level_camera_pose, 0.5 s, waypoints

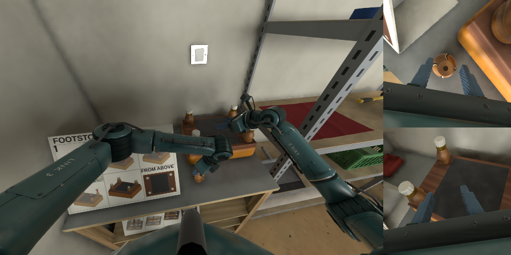R 139 351 462, -57 57 59, 72 0 69, 52. L 34 493 324, -28 92 26, 68 0 73, 52. Base. Head 0 39. Camera 564, 0 63 78, 100 0 0
R535588366443557559572500569052 L509623331472592526568500573052 B500500500 E500500

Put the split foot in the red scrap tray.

L509623331472592526568500573016 E501500
